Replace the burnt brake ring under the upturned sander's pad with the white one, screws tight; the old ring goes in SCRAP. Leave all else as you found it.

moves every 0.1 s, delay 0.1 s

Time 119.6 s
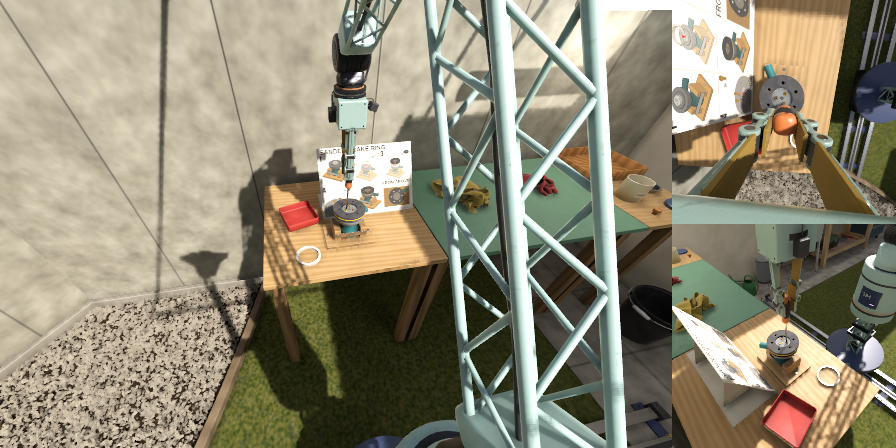C542 R509616449500600500520500402031e529472349

R499502499500459500500
R499502500500459500500
R500502500500458500500
R500502499500458500500
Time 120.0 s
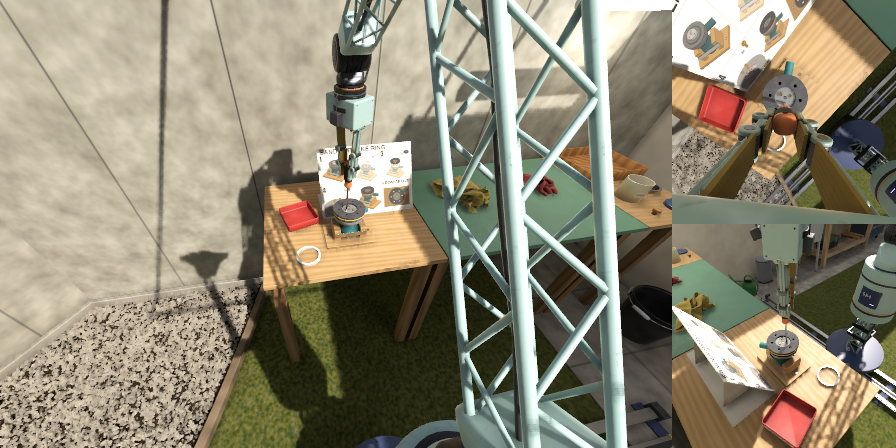C542 R509616449500600500573500431031e529472349

R499502499500458500500
R500502500500458500500
R500502501499458500500
R500502499500459500500
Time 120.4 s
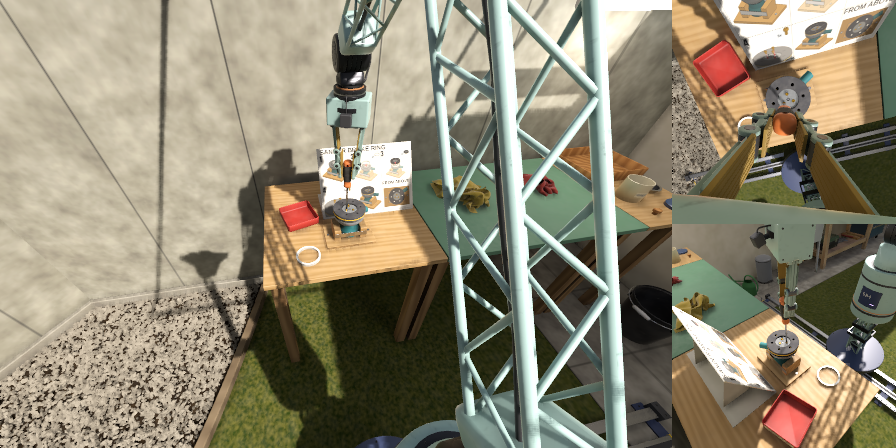C542 R509616448500600500599500486031e529472348

R500502500500459500500
R500502500500458500500
R500502501499458500500
R500502499500459500500
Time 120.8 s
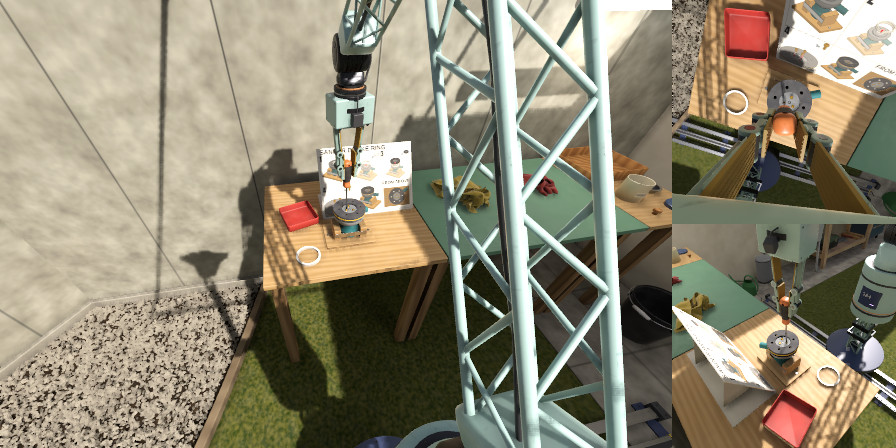C542 R509616448500600500589500546031e529472348

R500502500500458500500
R500502500500458500500
R500502500500458500500
R500502500500459500500
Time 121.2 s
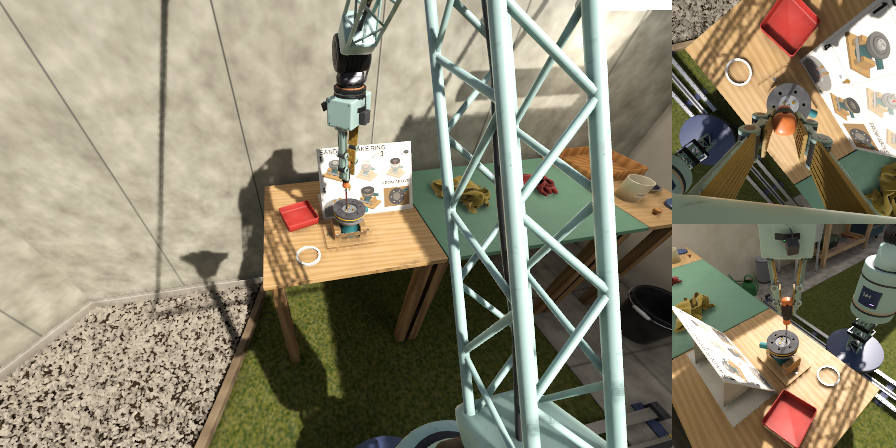C542 R509616448500600500546500589031e529472349

R500502500500466500500
R500502500500482500500
hold
hold
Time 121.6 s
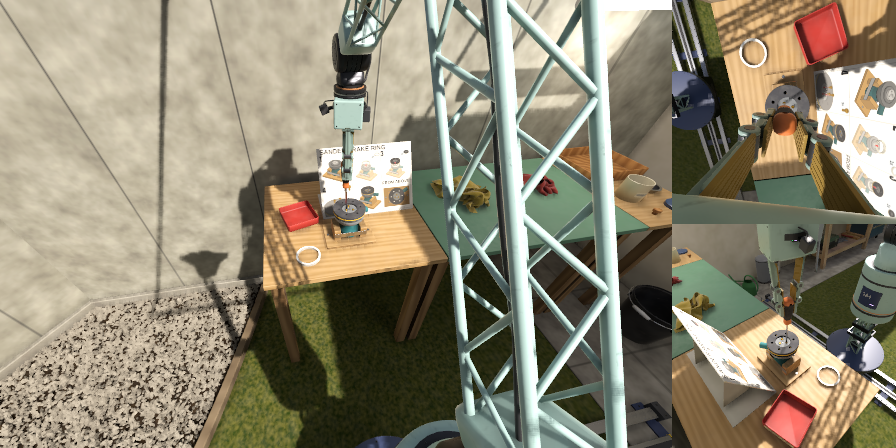C542 R509616448500600500509500600031e529472349

hold
R500497500
R500493500500503500500
R501493500500517500500
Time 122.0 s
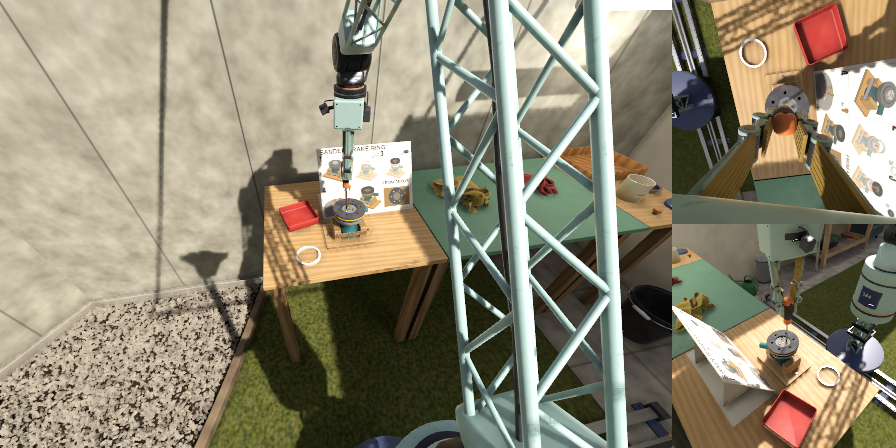C542 R509616448500600500510500600031e529471348

R502497501500532500500
R503499501500540500500
R503499501500541500500
R503499501500541500500
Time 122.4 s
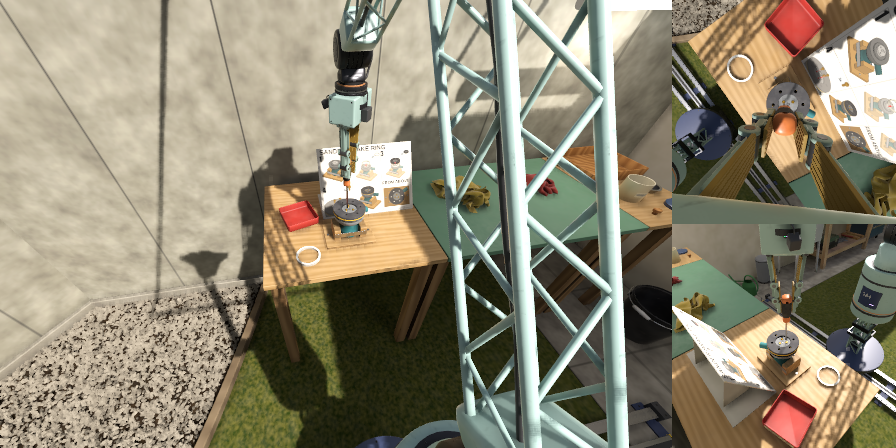C542 R510614448500600500554500584031e530471348

R502500501500541500500
R502500501500541500500
R503500501500541500500
R503500501500540500500
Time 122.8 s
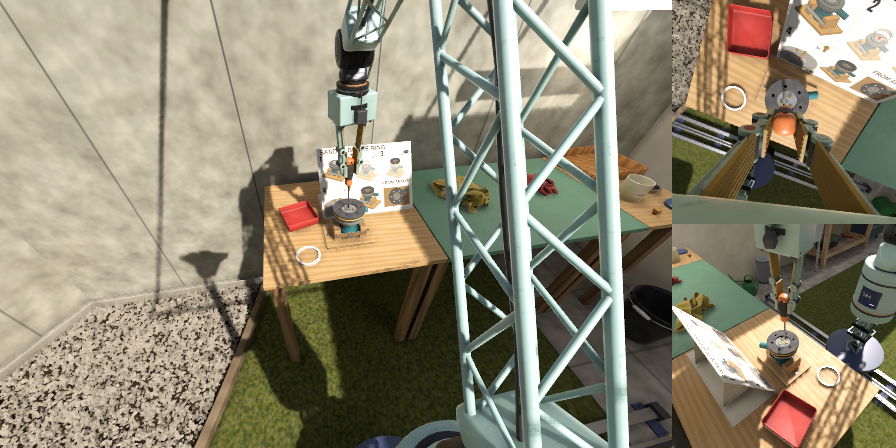C542 R511614449500600500593500538031e530471348

R503500501500541500500
R503500500500541500500
R503500500500541500500
R503500501500541500500
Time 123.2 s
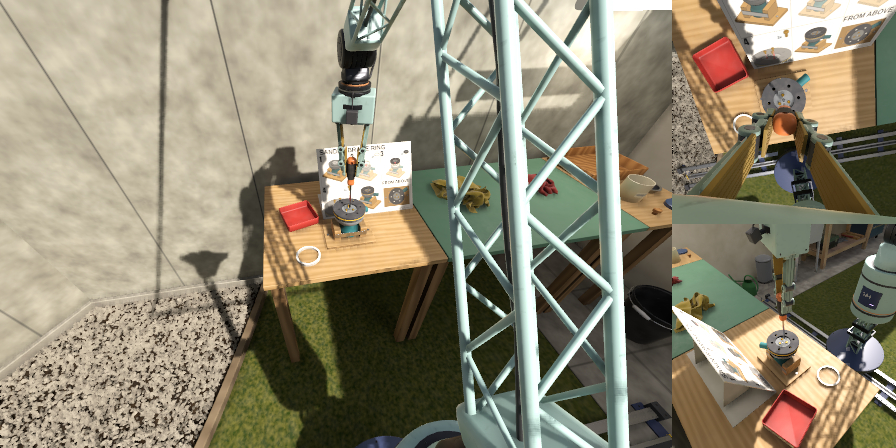C542 R513614449500600500598500478031e531471348

R503500501500541500500
R503500500500541500500
R503499500500541500500
R503499500500541500500
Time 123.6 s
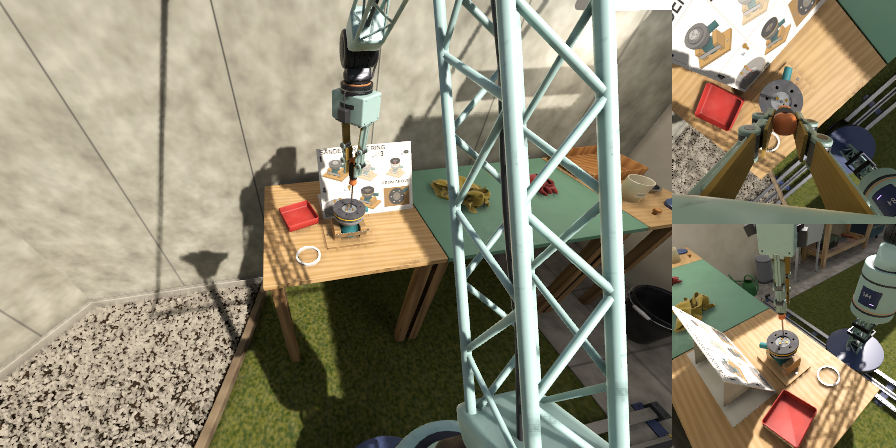C542 R514614449500600500567500426031e532471349

R503500500500541500500
R504501500500541500500
R504501501500541500500
R503502501500541500500
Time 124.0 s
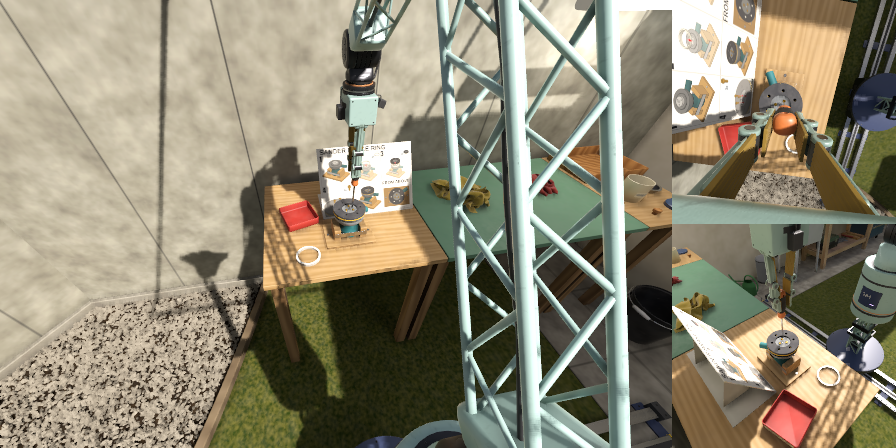C542 R515614449500600500513500401031e532471348

R502502500500534500500
R500501500500518499500
hold
hold
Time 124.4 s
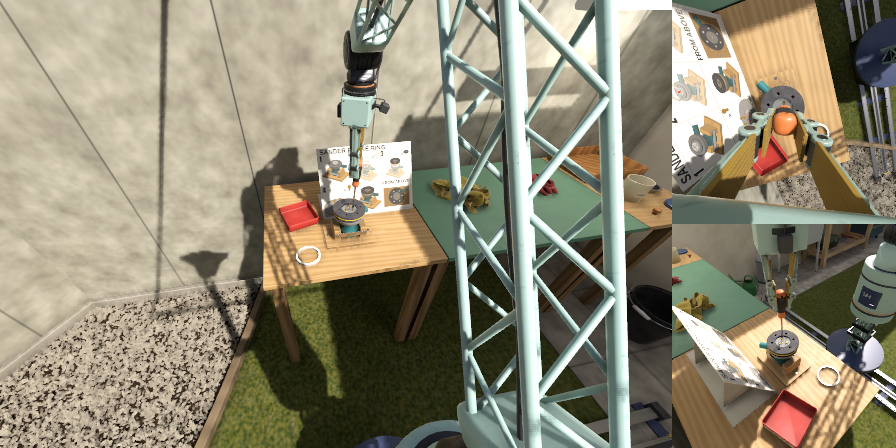C542 R516615450500600500474500404031e533472349

hold
R500503500
R500506500
R500507500
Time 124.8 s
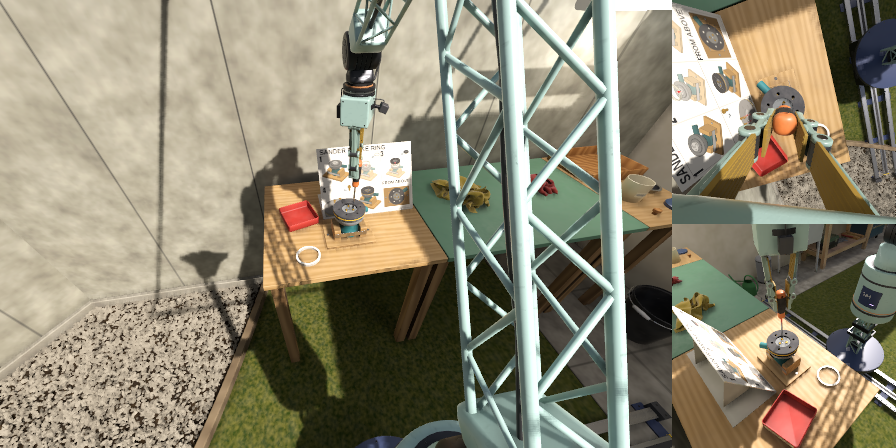C542 R516616450500600500474500403031e532472349

R500505500500498500500
R501503500500484501500
R501503500500468501500
R501503500500460501500
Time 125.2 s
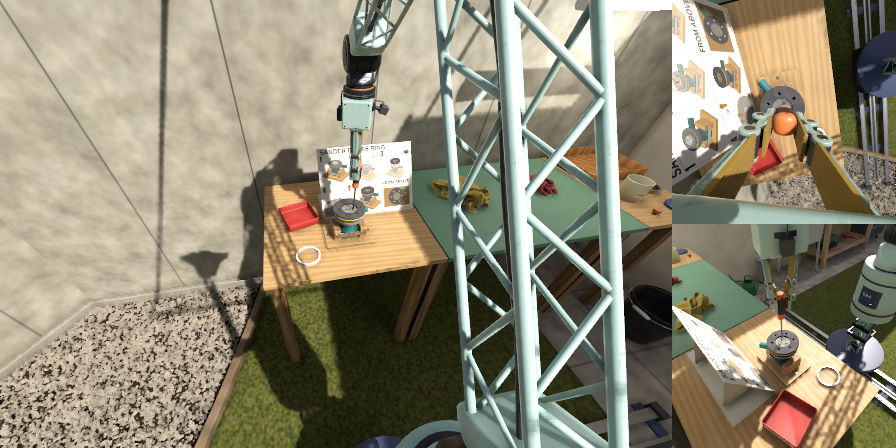C542 R516617450500600500490500401031e532472350

R499503500500458500500
R498502500500458499500
R499502500500458500500
R499502499500459500500
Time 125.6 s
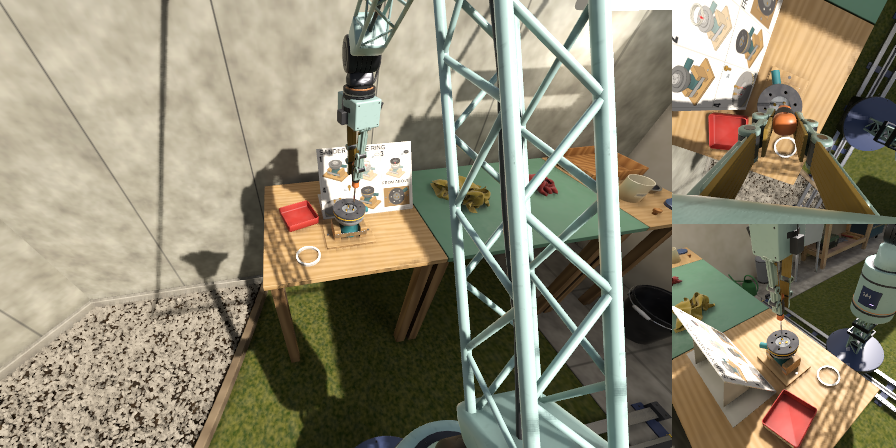C542 R516617450501600500549500413031e532472350

R501502499500459501500
R499502499500458500500
R500502499500458500500
R500502501499459500500
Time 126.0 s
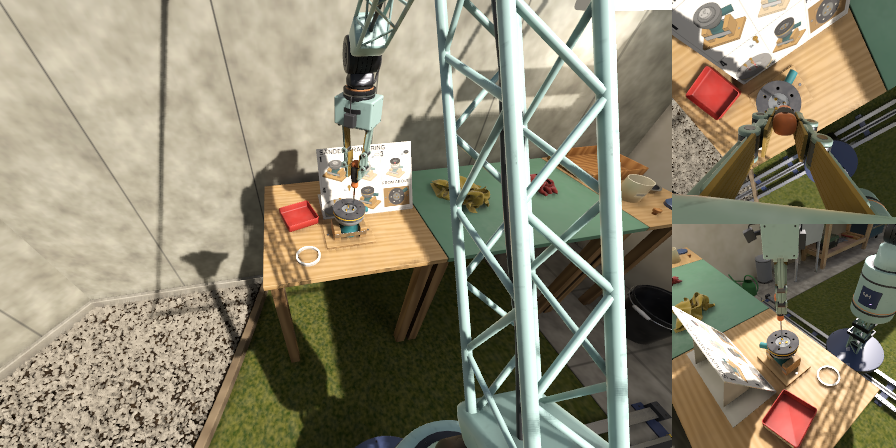C542 R516617449500600501590500457031e532472349

R500502501499459500500
R500502499500458500500
R500502498501458500500
R500502500500459500500
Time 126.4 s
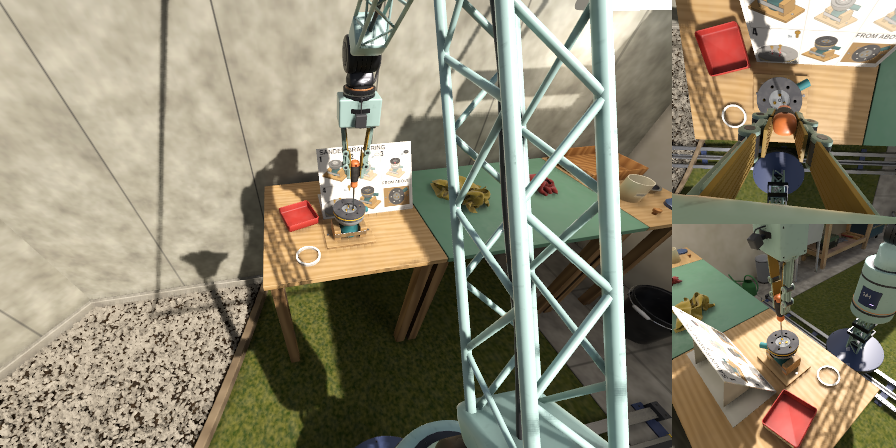C542 R516617449500600500599500517031e532472350

R500502501499459500500
R500502501499459500500
R500502498501459500500
R500502500500459500500
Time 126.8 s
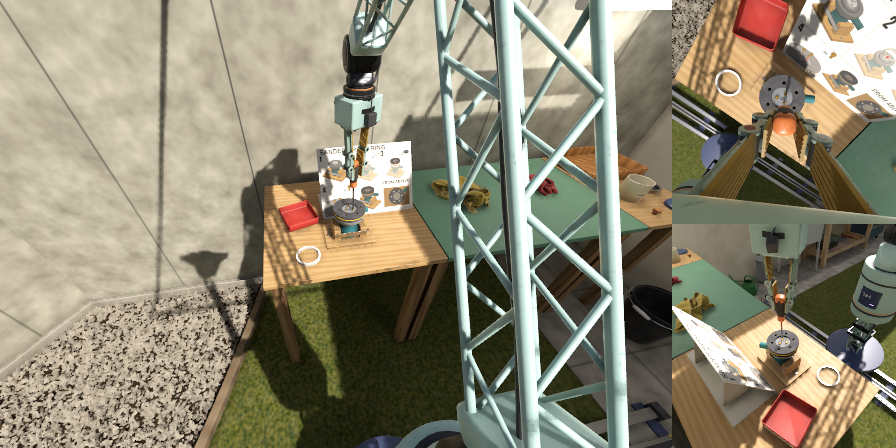C542 R516617450500600500571500570031e532472350

R500502500500458500500
R500502501499458500500
R500502500500459500500
R500502500500459500500
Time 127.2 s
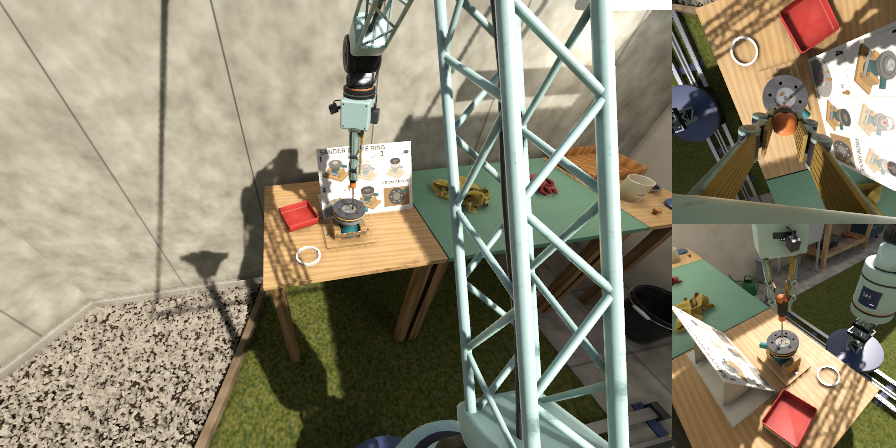C542 R516617450500600500518500598031e532472350

R500502500500459500500
R500502500500459500500
R500502501500459500500
R500502501500459500500
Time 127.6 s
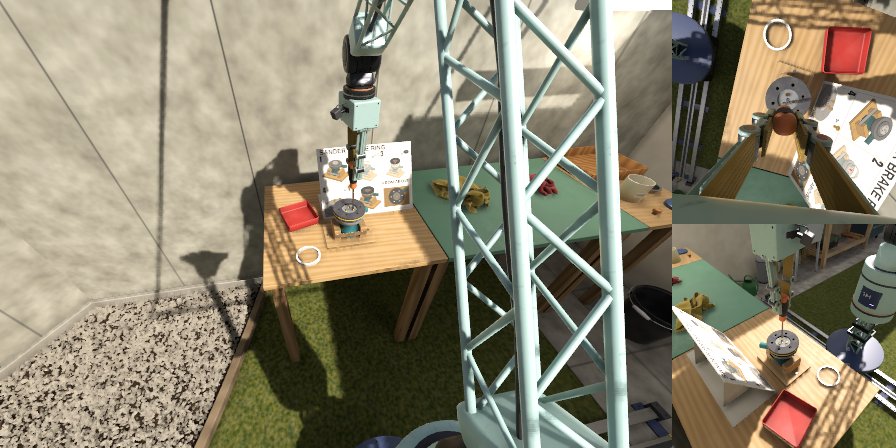C542 R516617450500600500458500591031e532472350

R500502499501458500500
R499502499501458500500
R499502501500459500500
R499502502499459500500
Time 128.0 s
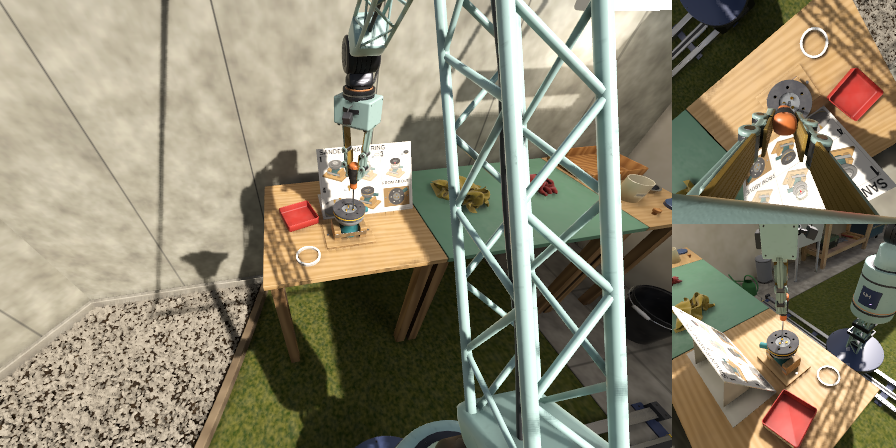C542 R516617449501600500413500550031e532472349

R501501501500463501500
R501497499501477501500
R501493499501496501500
R499493501500518500500
